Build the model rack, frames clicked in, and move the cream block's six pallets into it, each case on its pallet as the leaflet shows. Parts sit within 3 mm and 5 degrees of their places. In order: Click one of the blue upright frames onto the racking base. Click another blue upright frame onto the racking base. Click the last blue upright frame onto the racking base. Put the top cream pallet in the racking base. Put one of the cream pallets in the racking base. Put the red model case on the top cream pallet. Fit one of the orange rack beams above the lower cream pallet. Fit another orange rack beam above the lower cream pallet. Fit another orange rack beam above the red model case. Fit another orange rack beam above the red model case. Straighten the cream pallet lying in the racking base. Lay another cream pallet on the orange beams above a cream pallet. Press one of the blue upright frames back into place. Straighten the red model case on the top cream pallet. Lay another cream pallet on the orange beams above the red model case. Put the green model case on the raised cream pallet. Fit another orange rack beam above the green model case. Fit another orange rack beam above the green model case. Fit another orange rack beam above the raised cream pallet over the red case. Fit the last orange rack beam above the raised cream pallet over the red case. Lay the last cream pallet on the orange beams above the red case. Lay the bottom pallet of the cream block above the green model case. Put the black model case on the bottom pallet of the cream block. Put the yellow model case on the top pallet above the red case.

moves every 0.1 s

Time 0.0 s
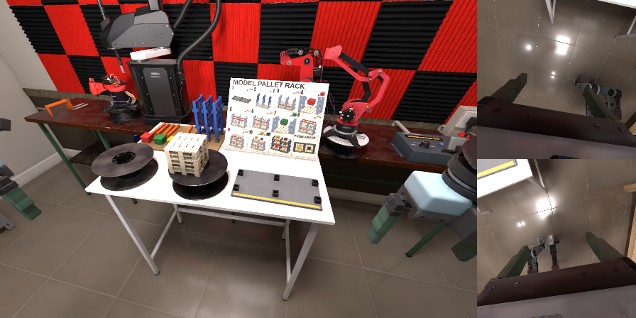C538 R570575290500600501598501478110e630533242 L390579307500600500597500478110e355535238 E513537

hold
R500498500e500503501 L500498500e500496499
R500492500e499507503 L500492500e500488498
R500484500e498505504 L500484500e501479498
R500478500e497501505 L500478500501500500500e501477499
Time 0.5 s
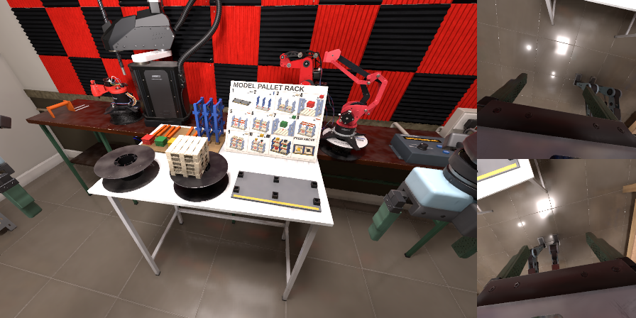C538 R570573291499600501598501478110e630539244 L390578307500600500597500478110e355534239 E513537

R500474500501500500500e496496505 L500473500e500477500
R500474500e496491503 L500474501e500477500
R500478500e497488502 L500479500e500478500
R500481500e497488501 L500481500e500481500
R500482500e497488501 L500481500e500482500
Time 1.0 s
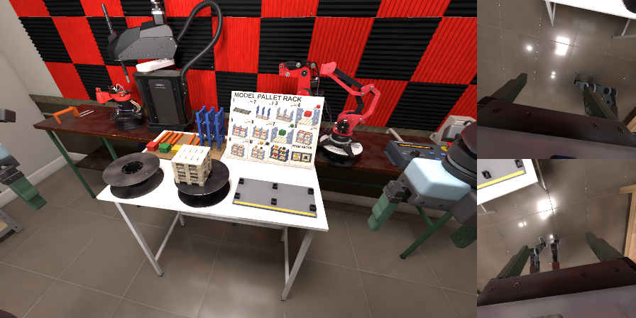C538 R571572294499600502598501478110e629546248 L391576311500600501597500478110e356534242 E513537

R500482500e497489501 L500482500e500484500
R500484500500500499500e497490501 L500484500e499486500
R500484500e497488500 L500483500e499485501
R500482500e497486499 L500481501e499483501
R500482500e496488499 L501482500e499483501
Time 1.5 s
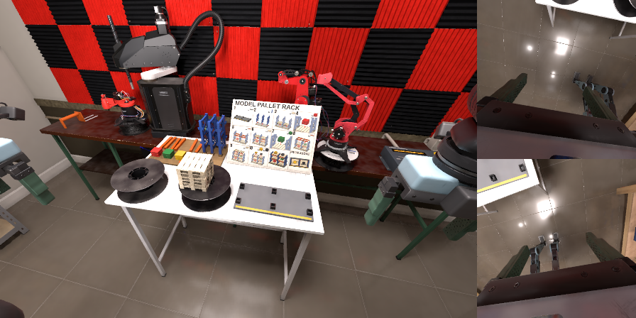C538 R572573298500600502598500478110e628550252 L391577315500600501598500478110e357536246 E513537

R500485500e496489498 L501485500e499483501
R500493500499500500500e497494497 L500492500499500500500e499486501
R500500500e498502499 L500500500e500494501
Le500499500
R500500500
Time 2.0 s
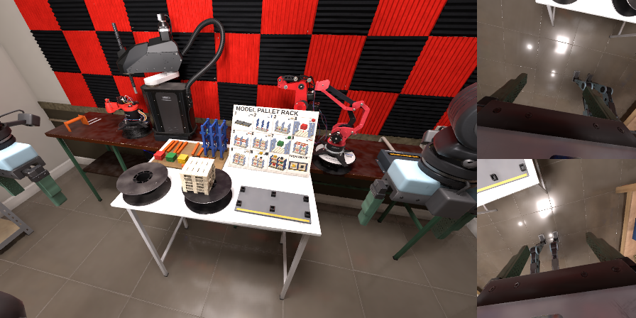C538 R573578301500600501598500478110e627555254 L392582317500600499598500478110e357537249 E513537

hold
hold
hold
L502500501
L505500501500499498500
L509501501500498495500
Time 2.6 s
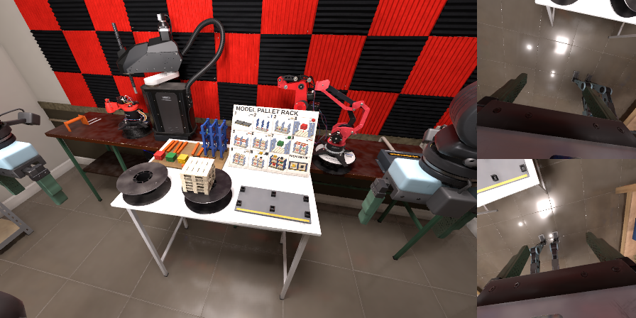C538 R573577301500600501598500478110e627554254 L393581318501600500598499478110e357538250 E513537

L513501502501496493500
L517501502501495491500
L522500503500494488500
L526499504499493486500
L530498504499492484500
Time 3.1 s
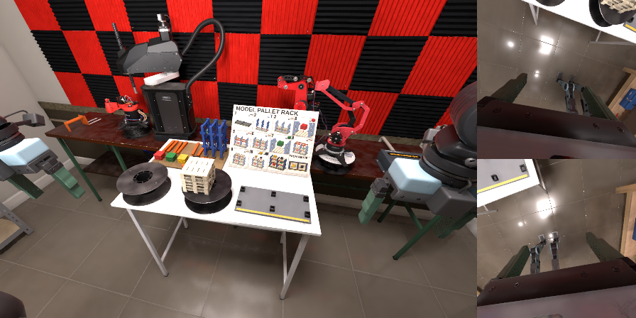C538 R573577301500600501598500478110e627554254 L404582319520598501597480488110e357540251 E513537

L533495504499490482500e500506502
L536492504497489480500e500508503
L540488505495488478500e500509504
L541484506493486476500e501508506
L542479506491485474500e501507506
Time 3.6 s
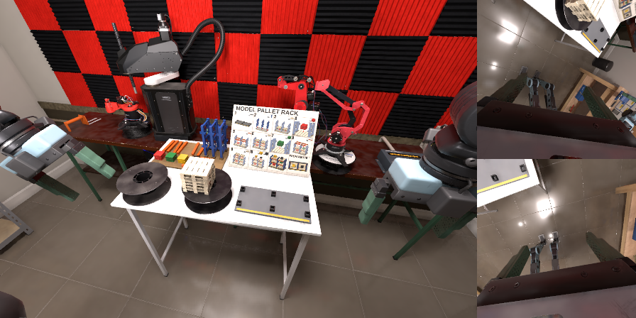C538 R573577301500600501598500478110e627554254 L424576322555584503583445512110e357544253 E513537

L543473507489485473500e501508506
L542468508487484472500e502508507
L540464509483484471500e502509508
L537460510479484470500e502510509
L534455513476485469500e503508511
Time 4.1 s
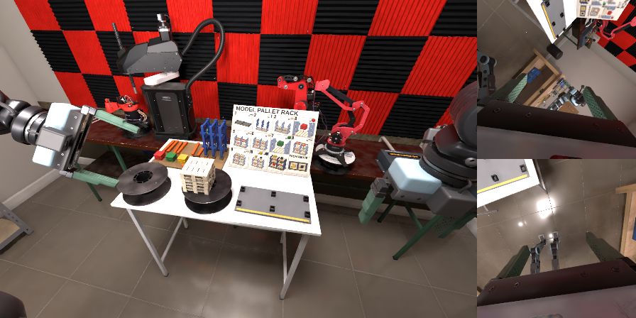C538 R573577301500600501598500478110e627554254 L446559326589546507536422551110e358549258 E513537

L530453515473486468500e503506512
L524451518470486468500e505505512
L519453521466488468500e505506513
L515454525464490468500e506504514
L511458528461491469500e508503516
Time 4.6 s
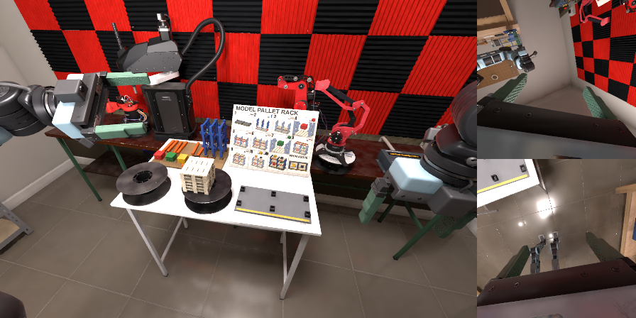C538 R573577301500600501598500478110e627554254 L459532337598495518482462591110e361552265 E513537

L507464531458493470500e507502514
L505471533456495470500e508501515
L505478535454496471500e508500515
L505487536453497472500e509498516
L506495535452498474500
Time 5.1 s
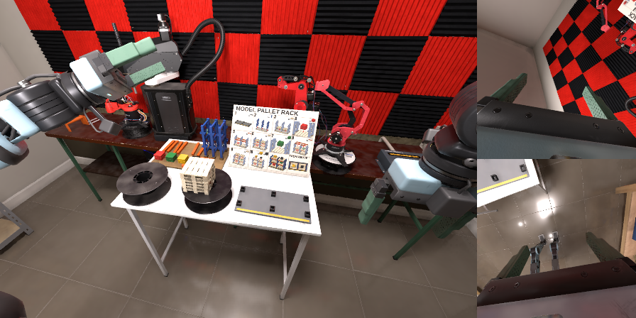C538 R573577301500600501598500478110e627554254 L463518355585470544477555581110e366552274 E513537

L509504533451499475500
L511512530450499476500
L513521525450499479500
L516526519451498481500
L517532513451497483500
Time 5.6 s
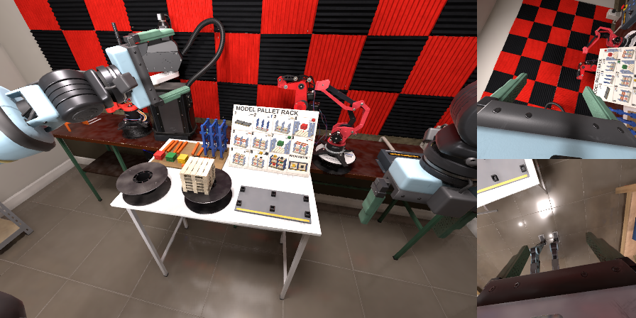C538 R573577301500600501598500478110e627554254 L469526370573490567512599501110e372547282 E513537

L518537506450496485500
L516539499451494488500e513486513
L512542493452492492500e511482510
L506541489456489496500e511482509
L499539486460488500500e510486508
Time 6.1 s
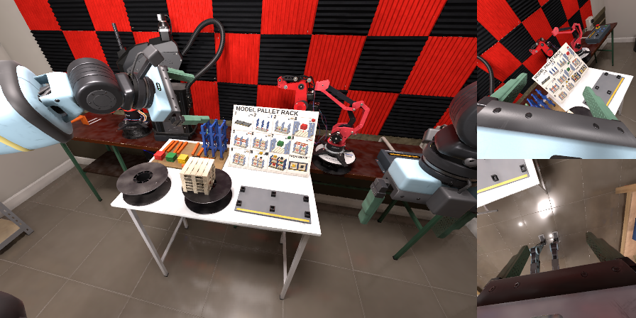C538 R573577301500600501598500478110e627554254 L476548369565539565536559428110e378541289 E513537

L493534485465487503500e508487506
L488530485469486505500
L485526484472486507500
L483523482475487508500
Re500500500 L483518481477487508500e506489503
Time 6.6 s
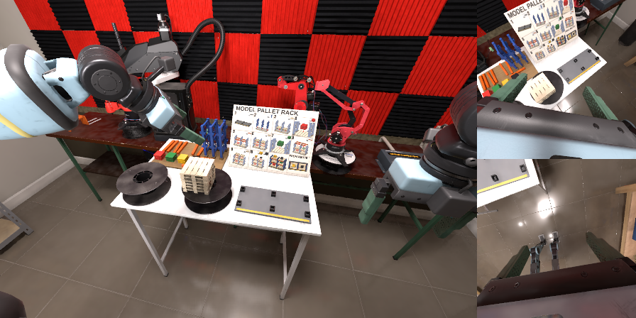C538 R573577301500600501598500478110e627554254 L469563360545576547555518418110e381535291 E513537

L482515480479487509500e507488503
L482511480481488509500e505491502
L483509479483489509500e505492502
L484506480484490509500
L485504481485490509500
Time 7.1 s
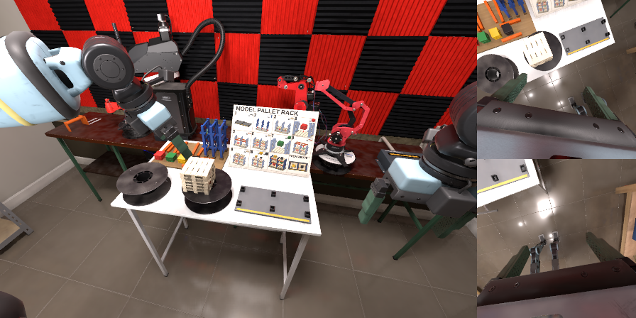C538 R573577301500600501598500478110e627554254 L460569349522594524571501430110e384531292 E513537

L486502482487491508500
L487500484489492507500
L488499486491493507500
L489499487492494507500
L491499489493495506500
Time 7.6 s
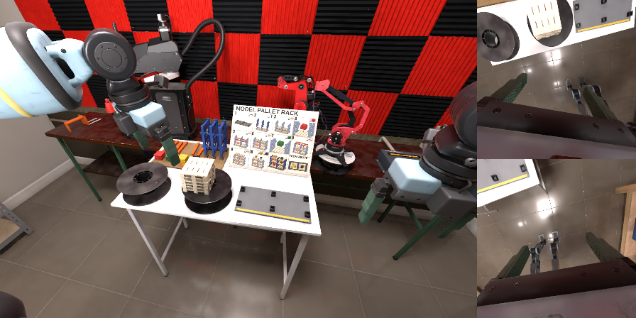C538 R573577301500600501598500478110e627554254 L453569341506600507581499442110e386528293 E513537

L493498491494496505500
L494498493496497504500
L496499495497498502500
L498499497498499501500e501495499
hold
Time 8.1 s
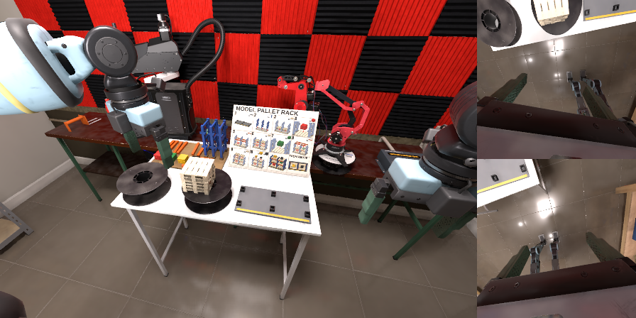C538 R573577301500600501598500478110e627554254 L450569337500600500584500446110e387527293 E513537

hold
hold
L500500500 E505501
E523505
E544509
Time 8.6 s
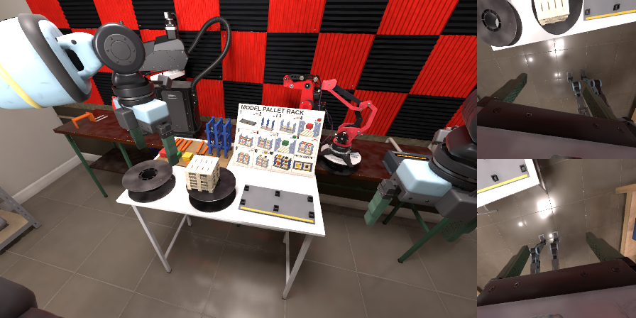C538 R576577297500600501596500473110e628554248 L455568340500600500582500442110e390526298 E516538

E556511
E546509
hold
hold
hold
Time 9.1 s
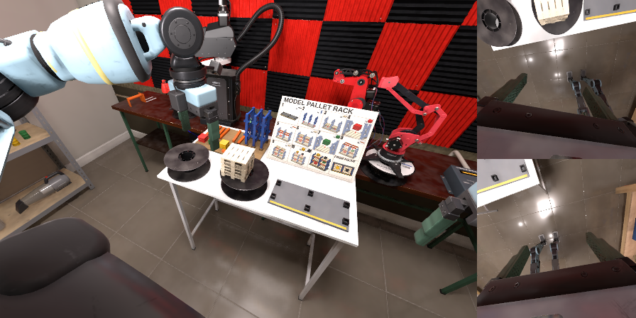C540 R588576282500600501590500456110e629553225 L477567347500600500569500428110e405525318 E527540

hold
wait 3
B501502498
B504505495
B508509490
B512514485
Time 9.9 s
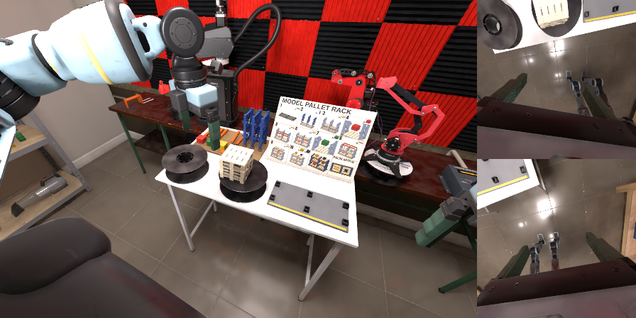C540 R588576282500600501590500456110e630553225 L477567347500600500569500428110e405525318 E527540

B516519480
L499501501 B520523476
B522526472
B525529469
B527531466
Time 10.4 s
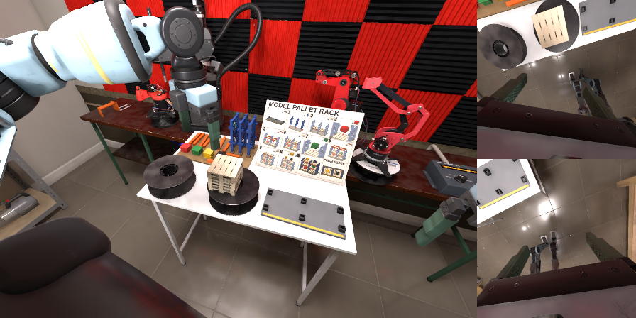C540 R588576282500600501590500456110e630553224 L477567347500600500569500428110e405525316 E527540

B529533464
B530535462
B531536461
B532536461
B532536461
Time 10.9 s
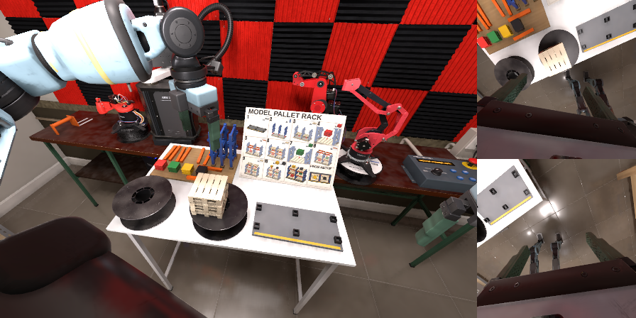C540 R588576282500600501590500456110e630553224 L477567347500600500569500428110e405525315 E527540

B531535462
B529533463
B527531466
B525529468
B523526472
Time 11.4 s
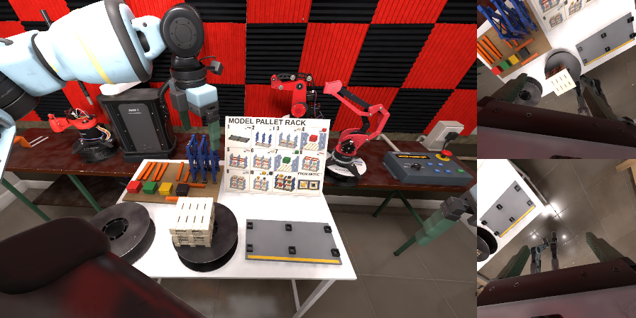C540 R588576282500600501590500456110e630553224 L477568346500600500569500428110e405525316 E527540

B520523475
B516519480
B512515484
B509511489
B505506493
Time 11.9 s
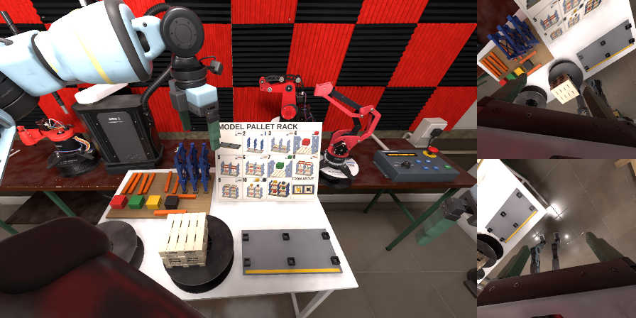C540 R588576282500600501590500456110e630553224 L477568346500600500569500428110e405525318 E527540

hold
hold
hold
hold
hold
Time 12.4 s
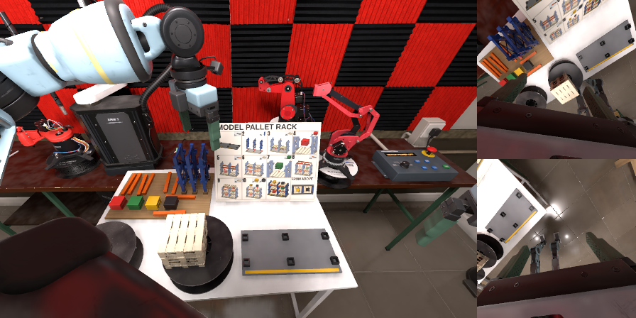C540 R588576282500600501590500456110e629553224 L477568346500600500569500428110e405525318 E527540

hold
hold
R507500490e506495486 L498504506500504499494
R514500479e512488470 L496509513501508499500
R522500467e515482454 L495514520501511498500
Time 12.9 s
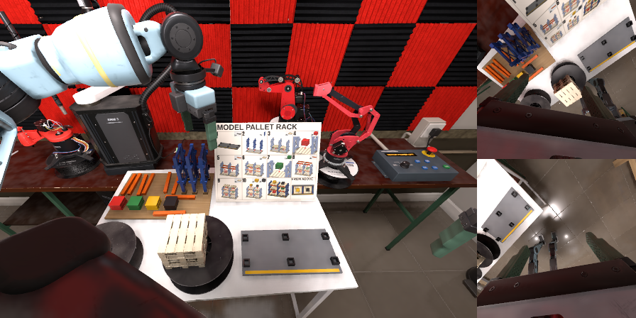C540 R592576276500600501590500456110e632551218 L476570350501600500563499422104e405526318 E527540

R527499459e514480443 L494516524501514497500
R530499456e510488440 L492518527502516497500
R530500455 L492519529502517497500
R530500454 L492520529502517497500
R530499455 L492519529502517497500
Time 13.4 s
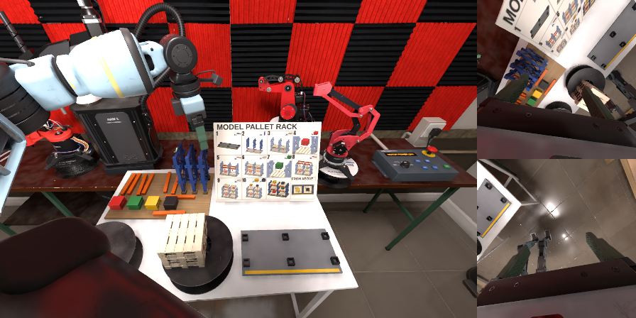C540 R609576252500600502590501456110e637546186 L472580365507600501536498407104e404532320 E527540

R528500458 L492519529502517497500
R525500463 L493519529503517497500
R518500474499500500500 L493521528502516497500
R511500485 L493522526502515497500e507508504
R505500494 L494523520502512498500e505508503
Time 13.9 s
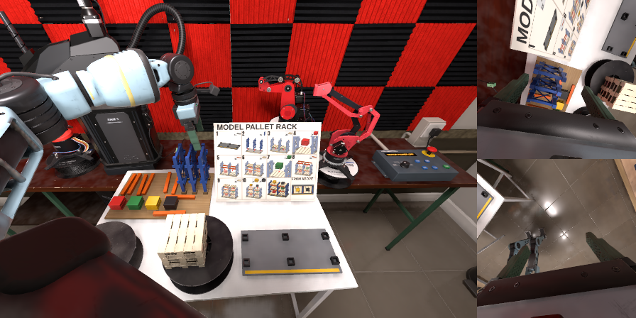C540 R619576238500600501590500456110e633546165 L468591380513599500506499400104e407538322 E527540

R501500498 L497523513501508499500e505507502
L498520506e502509501
L500512503501501499500e499506500
L499509500e498505500
Le498500499
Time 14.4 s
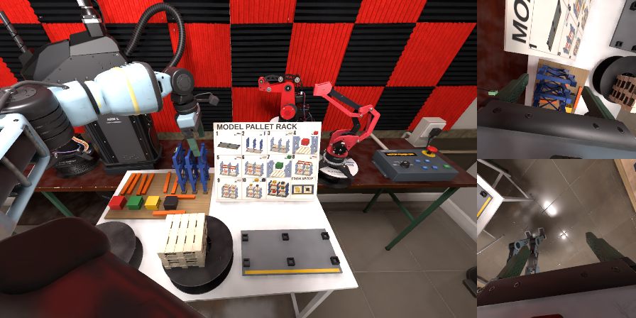C540 R619576237500600501590500456110e633546164 L467599382514599500501500400104e408542323 E527540

hold
hold
hold
L501507500500500501500
L501515499501501501500
L501520499501501501500
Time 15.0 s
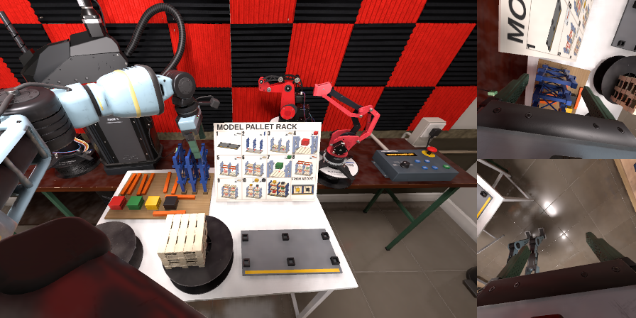C540 R619576237500600501590500456110e632545165 L467602382513599501500501400104e409543323 E527540

L500520499
L500516500
L500511500
L500505500
L500502500
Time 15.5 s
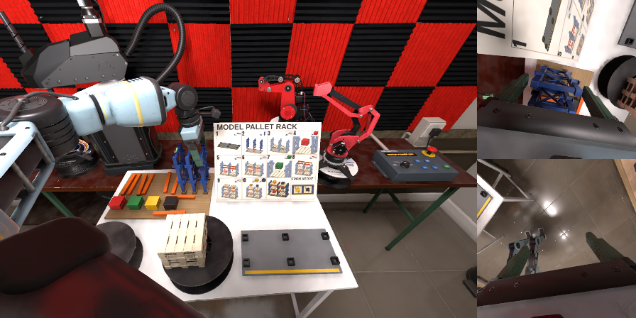C540 R619576237500600501590500456110e633545164 L467609382513599501500501400104e409546323 E527540

hold
L500500500500500500476
hold
hold
hold
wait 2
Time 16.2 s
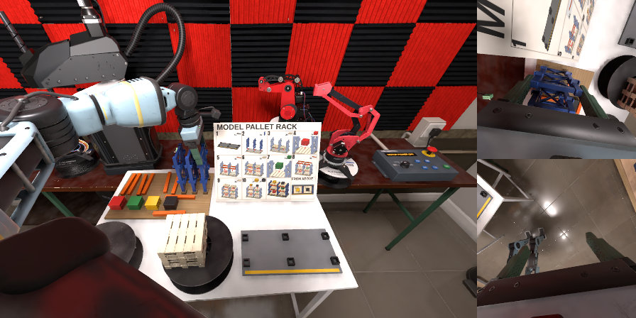C540 R619576237500600501590500456110e633545165 L467610382513599501500501400087e409546323 E527540

L500489500500500500490
L500477499
L501470494e496486498
L502470487e493483496
L503472474e486487493
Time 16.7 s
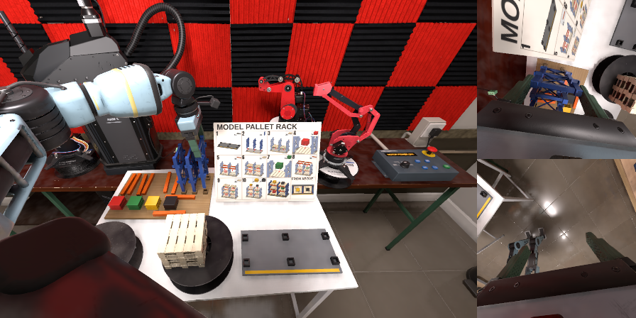C540 R619576237500600501590500456110e633545165 L468598379513599501500501400087e407541322 E527540

L505475461
L511480455
L520483455499500500500
L531490461
L542496467e520493509
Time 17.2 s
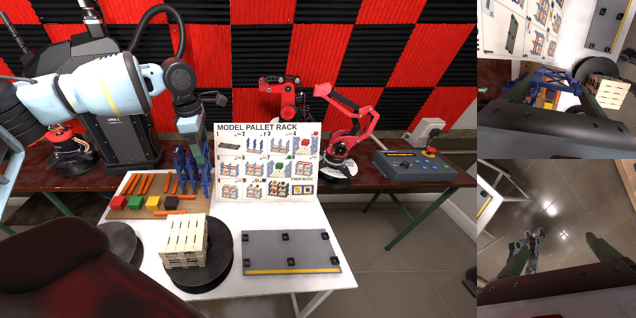C540 R619576238500600501590500456110e633546165 L477589358513599501501501400087e401538319 E527540

L548500473e529491512
L550501476e535493513
L550501477e538493512
L550502478
L550502478500499500500
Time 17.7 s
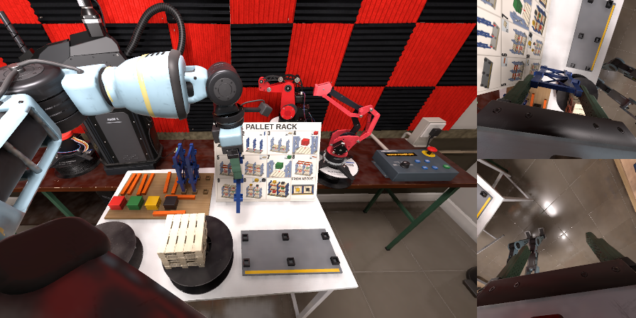C540 R619576237500600501590500456110e633545165 L503589344513599501500501400087e420533326 E527540

L550503478
L550502479
L550502480e548496501
L550503480e549497498
L551502480e549499495
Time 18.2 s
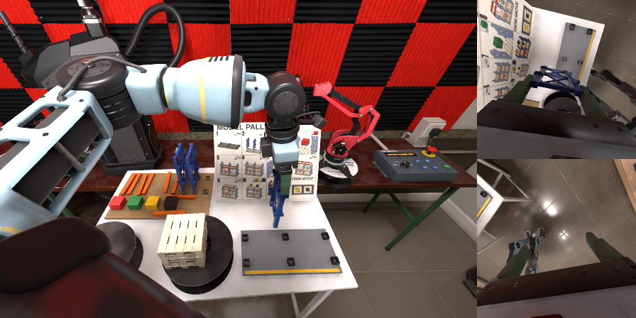C540 R619576237500600501590500456110e633545165 L531591333512599501501501400087e446532328 E527540

L551503480e550501492
L551503481e549503489
L551503481e550503485
L549503481500499500500e550503481
L545504483e544505480
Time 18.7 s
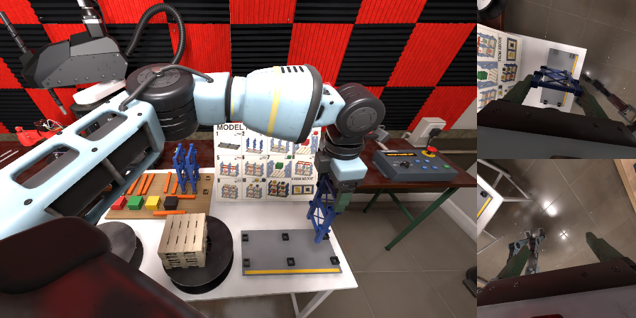C540 R619576238500600501590500456110e633546165 L559592323512599501502501400087e474534321 E527540

L538508485e537508481
L526512490e526509486
L515514495500500499500e514508492
L507519499
L503518500
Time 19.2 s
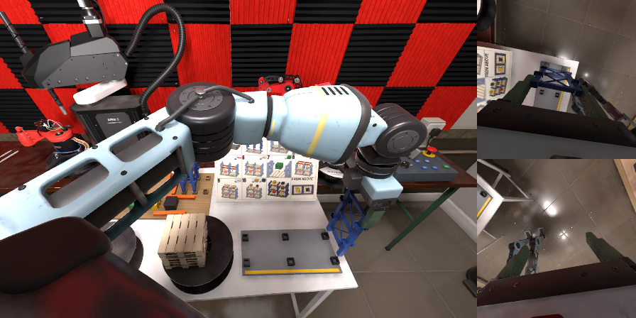C540 R619576238500600501590500456110e633546165 L572599318513599501502501400087e487539315 E527540

L501517500
L500513500
L499507500
hold
hold
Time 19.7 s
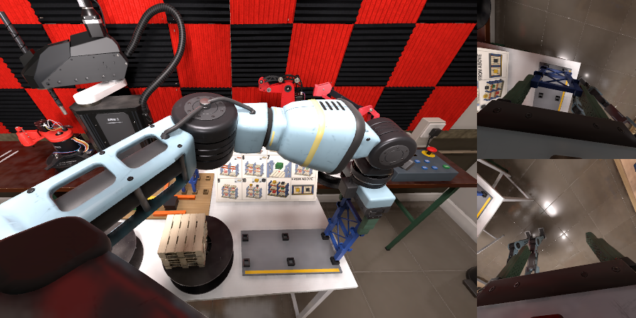C540 R619576238500600501590500456110e633546165 L572605318513599501502501400087e487542315 E527540

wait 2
L500500500
L499501499
L498502498501500500500
L499502499
L500503500
L500505500
